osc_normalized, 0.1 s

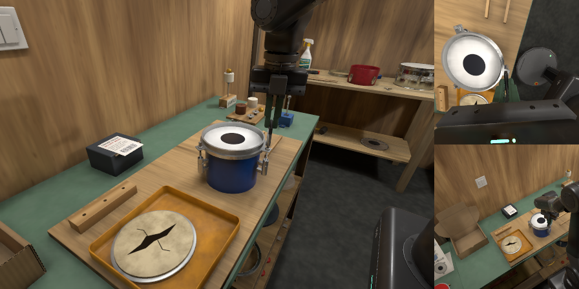R 438 -81 1016, 0 0 -100, -93 -38 0, 7. Base. Camera 269 395 1230, 48 -72 -49, -82 -57 2

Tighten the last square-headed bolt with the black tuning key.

[0.000, 0.000, 0.000, 0.000, 0.000, 0.000, 0.99, 0.000, 0.000, 0.000]
